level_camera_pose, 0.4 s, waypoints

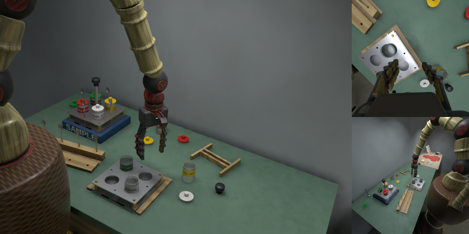R -30 765 1076, 0 100 0, 87 0 49, 72. Base. Camera 896, 4 50 87, 100 -8 0
R493691519500600500587500549072 B500500500

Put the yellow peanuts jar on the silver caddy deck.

R525693519500600500587500549072
